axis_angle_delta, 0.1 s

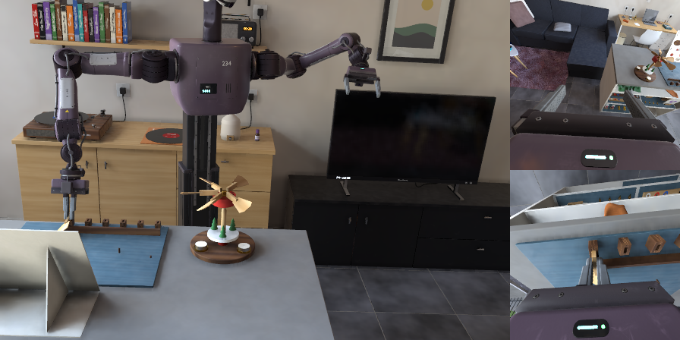R 347 -560 51, 34 -11 -93, 32 95 0, 7. L 274 550 421, 79 -30 -53, -32 -95 5, 110. Base. Camera 2029 -567 855, -87 34 -36, 34 94 5

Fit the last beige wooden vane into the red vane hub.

right position: 0.0 0.0 1.2; gripper: 0.0
left position: 0.0 0.0 0.0
base: 0.0 0.0 0.0
